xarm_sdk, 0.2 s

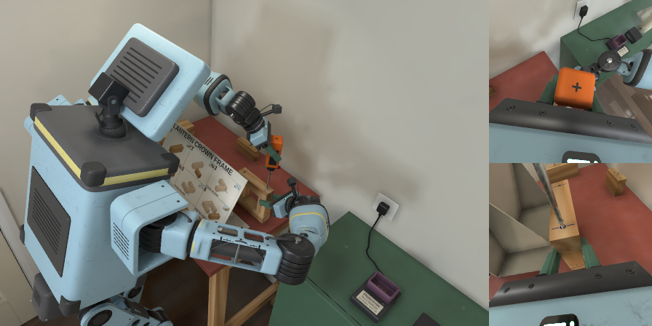R 512 -203 108, 0 87 -50, 100 0 0, 37. L 521 -203 324, 44 -46 -77, -72 -69 0, 42. Base. Camera -239 -782 1072, 55 52 -65, 73 -67 8
right.set_servo_cartesian([511.7, -203.0, 108.0, -179.8, -60.0, 89.8])
right.set_gripper_position(289)
left.set_servo_cartesian([520.9, -203.2, 324.2, 179.8, -39.6, -46.2])
left.set_gripper_position(322)
base.move(0.0, 0.0, 0.0)

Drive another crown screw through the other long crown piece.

right.set_servo_cartesian([511.6, -202.9, 107.9, -179.6, -60.1, 90.3])
right.set_gripper_position(0)
left.set_servo_cartesian([523.0, -206.0, 307.5, 180.0, -39.9, -47.0])
left.set_gripper_position(246)
